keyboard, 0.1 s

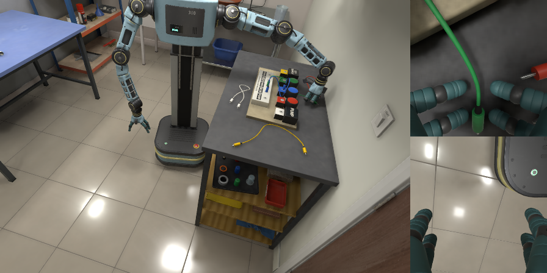R -358 1163 1160, 0 100 0, 100 0 -4, 112, tips 19 -66 131, 19 66 131, -19 66 131, -19 -66 131. L 691 769 1080, 0 100 0, 67 0 75, 23, tips 19 19 109, 19 -20 109, -19 -19 109, -19 19 109. Base. Camera 1612, 7 72 69, 100 -9 0

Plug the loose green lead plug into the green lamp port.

L> x8
